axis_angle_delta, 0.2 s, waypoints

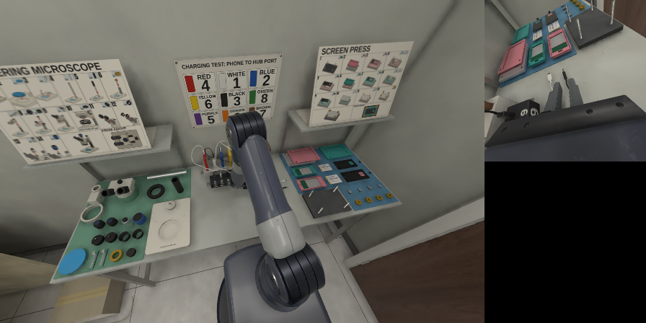R 441 -126 48, 0 -87 -50, -99 6 -10, 16. Base. Head -12 48. Camera 18 137 762, 65 -14 -74, -21 -98 0

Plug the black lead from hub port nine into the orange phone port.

position: 0.0 -0.8 -1.7; rotation: -0.59 0.56 0.58 9.5
base: 0.0 0.0 0.0
head: -0.1 0.0
